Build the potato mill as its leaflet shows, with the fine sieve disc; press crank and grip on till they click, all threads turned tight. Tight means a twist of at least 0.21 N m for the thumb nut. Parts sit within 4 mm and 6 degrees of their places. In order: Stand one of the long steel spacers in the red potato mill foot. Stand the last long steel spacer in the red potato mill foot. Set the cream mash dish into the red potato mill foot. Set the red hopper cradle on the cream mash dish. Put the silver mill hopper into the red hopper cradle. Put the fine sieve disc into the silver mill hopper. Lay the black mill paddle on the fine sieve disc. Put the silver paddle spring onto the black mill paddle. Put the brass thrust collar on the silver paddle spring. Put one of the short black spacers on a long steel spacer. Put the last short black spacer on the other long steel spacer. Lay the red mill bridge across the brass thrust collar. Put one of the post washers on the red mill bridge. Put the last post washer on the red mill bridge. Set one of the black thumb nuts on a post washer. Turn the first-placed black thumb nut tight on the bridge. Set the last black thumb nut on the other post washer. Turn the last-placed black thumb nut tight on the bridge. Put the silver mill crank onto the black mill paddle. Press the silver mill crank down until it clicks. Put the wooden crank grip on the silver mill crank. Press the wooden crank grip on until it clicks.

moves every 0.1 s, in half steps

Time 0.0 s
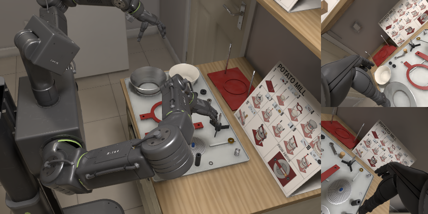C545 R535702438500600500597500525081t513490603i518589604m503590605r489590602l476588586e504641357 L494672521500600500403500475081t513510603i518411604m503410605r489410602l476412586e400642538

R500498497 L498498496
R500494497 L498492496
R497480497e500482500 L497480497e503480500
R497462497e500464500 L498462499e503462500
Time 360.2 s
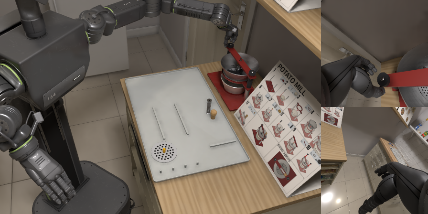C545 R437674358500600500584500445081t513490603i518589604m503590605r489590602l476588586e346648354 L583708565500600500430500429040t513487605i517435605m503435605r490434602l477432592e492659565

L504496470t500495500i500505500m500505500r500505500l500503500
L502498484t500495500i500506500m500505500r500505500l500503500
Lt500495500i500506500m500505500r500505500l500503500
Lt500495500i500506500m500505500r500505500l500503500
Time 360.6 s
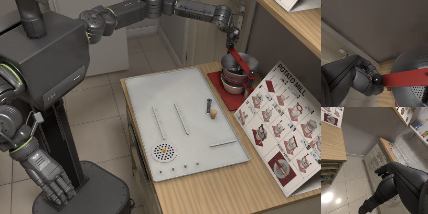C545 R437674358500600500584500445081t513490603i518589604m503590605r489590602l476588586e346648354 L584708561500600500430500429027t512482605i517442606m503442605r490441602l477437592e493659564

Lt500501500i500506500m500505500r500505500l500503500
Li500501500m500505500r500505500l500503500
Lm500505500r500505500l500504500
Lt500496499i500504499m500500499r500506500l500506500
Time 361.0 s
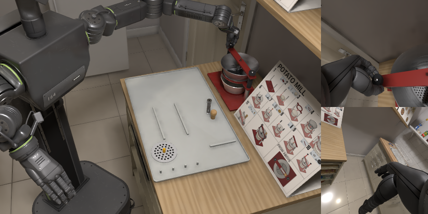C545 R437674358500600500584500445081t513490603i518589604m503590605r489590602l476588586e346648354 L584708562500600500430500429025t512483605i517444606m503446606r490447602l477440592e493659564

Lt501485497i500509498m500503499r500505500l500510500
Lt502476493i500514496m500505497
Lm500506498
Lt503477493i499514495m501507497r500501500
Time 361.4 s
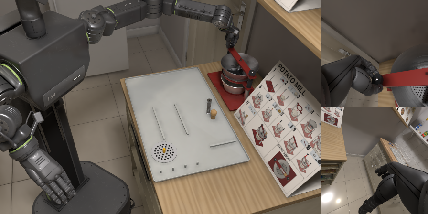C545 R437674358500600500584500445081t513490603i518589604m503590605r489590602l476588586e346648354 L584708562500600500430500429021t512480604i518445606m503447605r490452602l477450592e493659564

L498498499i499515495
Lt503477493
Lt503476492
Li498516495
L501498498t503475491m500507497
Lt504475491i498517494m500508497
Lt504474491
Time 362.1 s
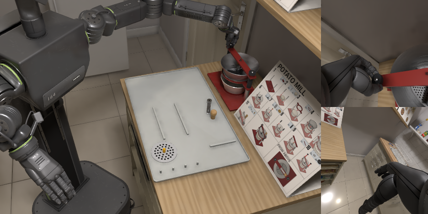C545 R437674358500600500584500445081t513490603i518589604m503590605r489590602l476588586e346648354 L584708561500600500430500429021t512479604i517445606m503447605r490453602l477450592e493660563

L498500499t505472490i499519493
Lt505470489m500509497
hold
L498498499498508499500
L498498499498522499500
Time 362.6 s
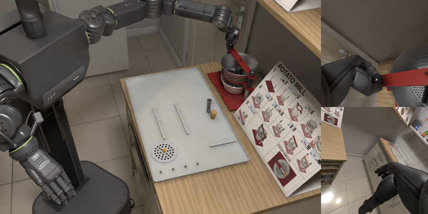C545 R437674358500600500584500445081t513490603i518589604m503590605r489590602l476588586e346648354 L584708561500600500430500429021t511479604i517445606m503447605r490453602l477450592e493659564

L498498499500536500500
L499500498501544498500
L501500498501546498500
L501500498500546500500
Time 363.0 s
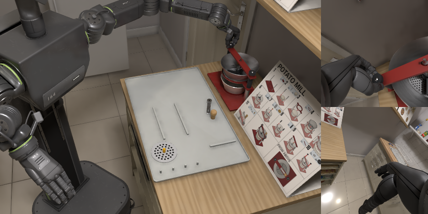C545 R437674359500600500584500445081t513490603i518589604m503590605r489590602l476588586e346648354 L584708562500600500414500449020t515479605i516445606m502448605r490453602l477450592e490658567

L501498498500546500500
L501498496500546500500t499471488i501520492m501506497
L501498496498546499500
L499498496498546499500
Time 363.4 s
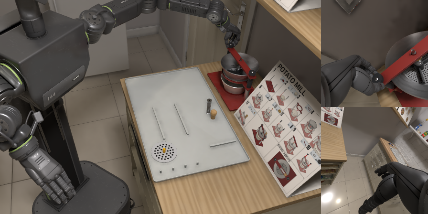C545 R437674359500600500584500445081t513490603i518589604m503590605r489590602l476588586e346648354 L584708562500600500403500475020t516479605i516445606m502448605r490453602l477450592e487656569

L499498496498546499500t498471488
L499498496501546498500
L499498496501546498500t497472489
L499498496500546500500
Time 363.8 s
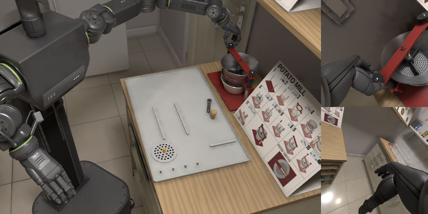C545 R437674359500600500584500445081t513490603i518589604m503590605r489590602l476588586e346648354 L584708562500600500400500503020t516479604i516445606m502448605r490453602l477450592e487656570

L500498494500540500500
L500498494500530500500t496472489
L500498494500522500500
L500498494500518500500t495471489
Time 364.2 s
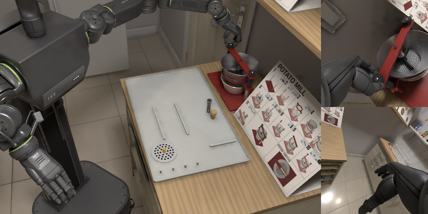C545 R437674359500600500584500445081t513490603i518589604m503590605r489590602l476588586e346648354 L584708561500600500403500523020t516479604i516445606m502448605r490453602l477450592e488657569

L500498494500516500500
L499498496500516500500
L499498496498516499500t494471488m501505498
L499498496498518499500
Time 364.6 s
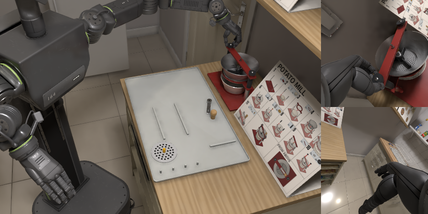C545 R437674359500600500584500445081t513490603i518589604m503590605r489590602l476588586e346648354 L584708561501600500405501532020t516479605i516445606m502449605r490453602l477450592e489657568

L498498493500518500500
L498498493500518500500t493471488
L498498493500516500500
L497498495500516500500
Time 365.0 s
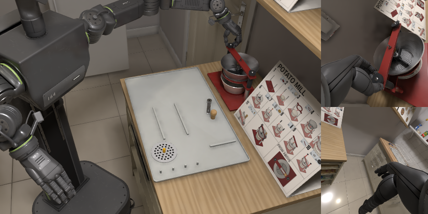C545 R437674359500600500584500445081t513490603i518589604m503590605r489590602l476588586e346648354 L584708561501600500409501541020t514479604i516445606m503449605r490453602l477450592e490658567

L498498493499522502500
L497498495499534502500
L498498493500536500500e533508472
L498498493500530500500
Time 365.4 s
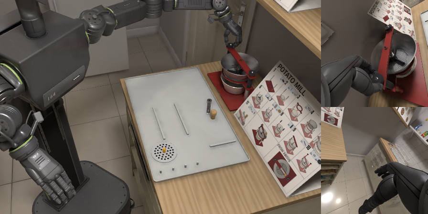C545 R437674359500600500584500445081t513490603i518589604m503590605r489590602l476588586e346648354 L584708561500600500417500556020t513479604i516445606m503449605r490453602l477450592e493660563

L498498493500522500500
L498498493500520500500t494471488i501521492
L497496497500496500500
hold
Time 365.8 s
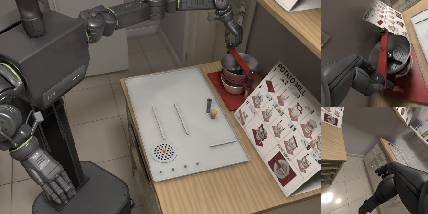C545 R437674359500600500584500445081t513490603i518589604m503590605r489590602l476588586e346647354 L584708561501600500422501563020t512480604i520445606m503449605r490453602l477450592e496660561

Li497519493m501504499
hold
hold
Lt498483496i500511497m500503499
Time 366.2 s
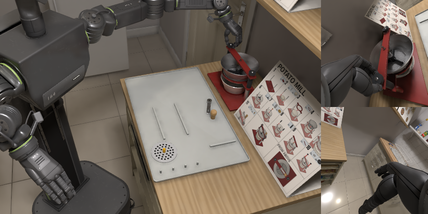C545 R437674358500600500583500445081t513490603i518589604m503590605r489590602l476588586e345648354 L584708561501600500419501559020t510479604i518445606m503448605r490453602l477450592e494660562

Lt500499500i501501500m500501500
Lt500501500i501499500m500500499r500499500l500499500
L497494497t500501500i501499500m500498500r500498500l500498500
L493484496t499501500i501498500m500497500r500497500l500497500
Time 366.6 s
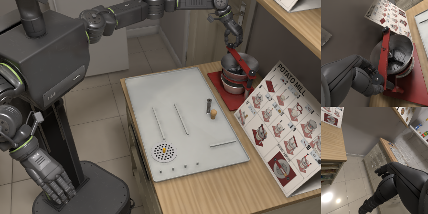C545 R437674358500600500583500445081t513490603i518589604m503590605r489590602l476588586e345647354 L584707561501600500420501560025t511483605i519444606m503447605r490451602l477449592e495660562

L486472492t499501500i501497500m500497500r500496500l500496500
L466466474500498500500t500505499i500493499m500490499r500488500l500490500
L442468453500496500500t501507499i499490499m501486499r500484500l500484500
L422474431500494500500t501505500i498492500m501489500
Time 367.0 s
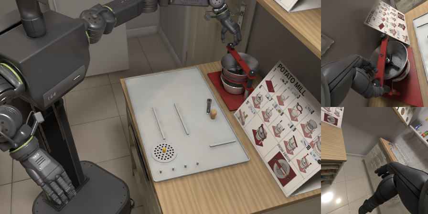C545 R437674358500600500584500445081t513490603i518589604m503590605r489590602l476588586e345648354 L578702556501600501419500558040t511488604i519435605m503435605r490438602l476436593e488656569

L410480413500492500500t501502500m500495500r500492500
L407490400498492501500i499499500
L412500392498490501500m500501500
L423514387498490501500
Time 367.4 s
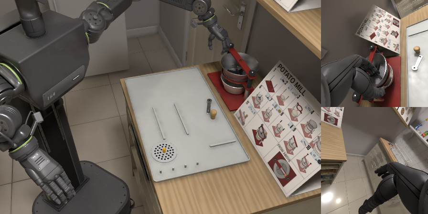C545 R437674358500600500583500445081t513490603i518589604m503590605r489590602l476588586e346647354 L562701538501600501415500553043t512488604i518433605m503433605r489433602l477432592e475646577

L438528387498488501500
L458552391498490501500
L475576402498490501500
L495598422498490501500
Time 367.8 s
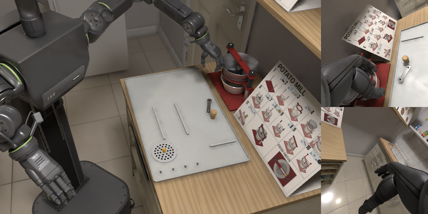C545 R437674358500600500584500445081t513490603i518589604m503590605r489590602l476588586e346647354 L555711519500600501412500547043t512488604i518433605m503433605r489433602l477432592e477647576

L506612441498490501500
L511618461498490499500
L508616477500492500500
L505596489
